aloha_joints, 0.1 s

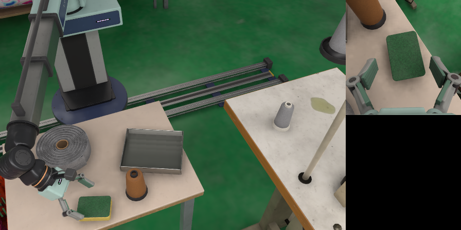R joints 17 85 180 208 41 -79 96, 931 -112 52, 31 58 -75, 88 -48 0, 90. Torso joints 508. Camera 1440 -46 941, -61 24 -75, 36 93 0
[0.293, 1.483, 0.180, 0.208, 0.721, -1.371, 1.668, 0.94, 0.508]

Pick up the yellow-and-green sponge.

[0.274, 1.448, 0.185, 0.212, 0.725, -1.332, 1.660, 0.52, 0.508]
